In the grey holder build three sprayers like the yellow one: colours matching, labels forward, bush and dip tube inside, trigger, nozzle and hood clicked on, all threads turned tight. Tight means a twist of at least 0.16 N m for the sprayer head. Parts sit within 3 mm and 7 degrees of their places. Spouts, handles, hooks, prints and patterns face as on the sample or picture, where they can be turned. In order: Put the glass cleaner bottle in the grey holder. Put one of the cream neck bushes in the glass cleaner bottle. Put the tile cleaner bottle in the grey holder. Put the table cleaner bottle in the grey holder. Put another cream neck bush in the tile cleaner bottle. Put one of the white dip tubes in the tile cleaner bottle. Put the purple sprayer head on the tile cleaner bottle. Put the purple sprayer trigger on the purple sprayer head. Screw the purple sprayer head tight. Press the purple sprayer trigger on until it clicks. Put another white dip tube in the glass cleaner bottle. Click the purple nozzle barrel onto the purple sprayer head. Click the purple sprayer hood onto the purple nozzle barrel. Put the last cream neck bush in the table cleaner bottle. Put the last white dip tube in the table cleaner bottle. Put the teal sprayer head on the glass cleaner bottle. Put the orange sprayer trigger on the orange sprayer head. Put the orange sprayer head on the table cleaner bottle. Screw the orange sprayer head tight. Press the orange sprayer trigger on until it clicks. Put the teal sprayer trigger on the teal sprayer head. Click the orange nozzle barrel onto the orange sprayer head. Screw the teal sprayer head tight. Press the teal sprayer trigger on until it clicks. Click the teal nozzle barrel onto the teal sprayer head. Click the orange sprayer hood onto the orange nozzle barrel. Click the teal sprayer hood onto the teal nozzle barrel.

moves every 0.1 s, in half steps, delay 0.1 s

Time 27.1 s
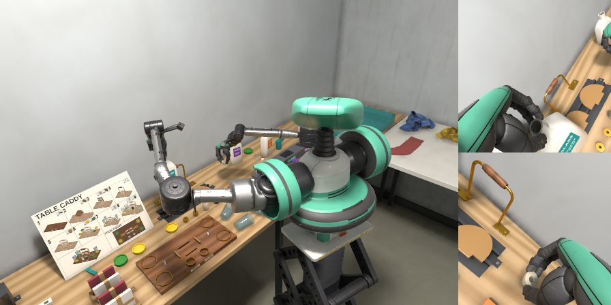C531 R488728612500600501424499565018t515528624i524561625m506562625r490543556l478542551e588679572 L426679551499600500528500404018t515473624i524440626m505440626r490457556l478458551e456655450

B501480491
B501491496
Rt502521493i498489496m500491497 B502494497
B504487494
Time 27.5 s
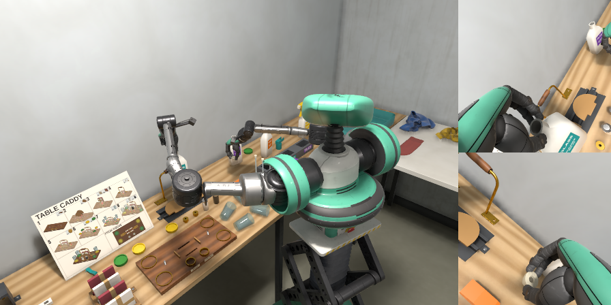C531 R494728616500600501426499567018t515528624i524561625m506562625r490543556l478542551e594679575 L432679556499600500527500404018t515473624i524440626m505440626r490457556l478458551e461655456

B507476489
R511500508 B510464484
B512454480
B515446477
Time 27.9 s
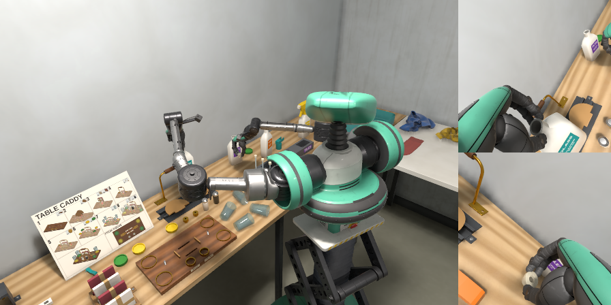C531 R510728629500600502429499570018t515529624i524561625m506563626r490543556l478542551e609679584 L445679572499600500522501403018t515473624i524440626m505440626r490457556l478458551e470655471

B516441474
B517438472
B517436471
B518434471
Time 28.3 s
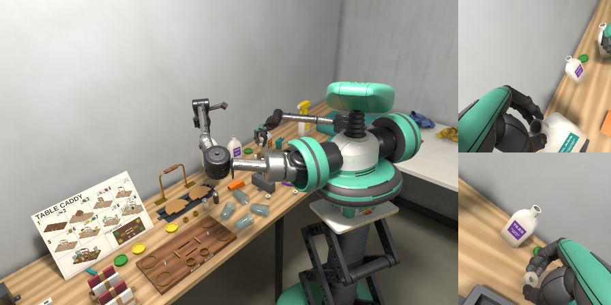C531 R542728653500600501434499575018t515529624i524561625m506563626r490543556l478542551e637679599 L473679601499600500514500401018t515473624i524440626m505440626r490457556l478458551e490655498

B517435471
B516439473
B515444475
B514451478
